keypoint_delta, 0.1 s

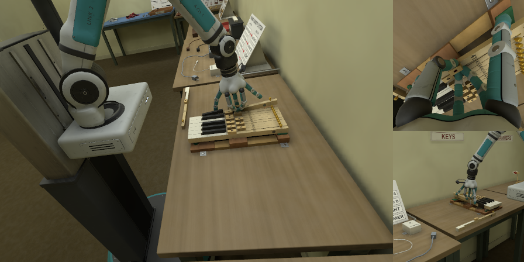R 88 465 715, 15 99 0, -1 0 -100, 9, tips 0 -14 147, 96 -31 143, 7 10 146, -7 10 146, -89 -29 145. Base. Camera 537, -11 61 78, 98 17 0

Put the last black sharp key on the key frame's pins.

R500498500499501504499501495t500500499i501499499m500501500r499500500l500500500 B500500500
